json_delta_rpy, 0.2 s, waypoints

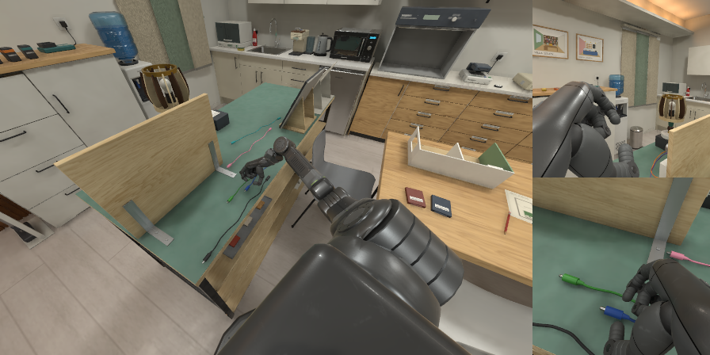R 477 -377 34, -15 48 -87, 95 30 0, 15, tips 17 25 107, 17 68 108, 6 43 75, -10 40 66, -22 39 60. L 388 334 453, 38 -79 -48, -79 0 -62, 15, tips 18 -26 107, 17 -68 108, 7 -44 74, -10 -41 66, -21 -39 60. Base. Head -44 45. Camera 50 -56 608, 50 -49 -71, -70 -71 0

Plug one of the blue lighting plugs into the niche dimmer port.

{"right": {"position": {"x": 1.4, "y": -1.2, "z": -0.5}, "thumb": {"thumb_x": 0.0, "thumb_y": -0.1, "thumb_z": 0.0}, "index": {"index_x": 0.0, "index_y": 0.1, "index_z": 0.1}, "middle": {"middle_x": -0.2, "middle_y": 0.2, "middle_z": 0.5}, "ring": {"ring_x": 0.0, "ring_y": 0.1, "ring_z": 0.4}, "little": {"little_x": 0.3, "little_y": -0.1, "little_z": -0.7}}, "left": {"position": {"x": -0.2, "y": 0.0, "z": 0.0}, "grip": 0.15, "thumb": {"thumb_x": 0.0, "thumb_y": -0.1, "thumb_z": 0.0}, "index": {"index_x": -0.5, "index_y": 0.3, "index_z": 0.0}, "middle": {"middle_x": 0.0, "middle_y": 0.0, "middle_z": 0.1}, "little": {"little_x": 0.2, "little_y": 0.0, "little_z": 0.1}}, "base": {"forward": 0.0, "left": 0.1, "turn_left": 0.0}}
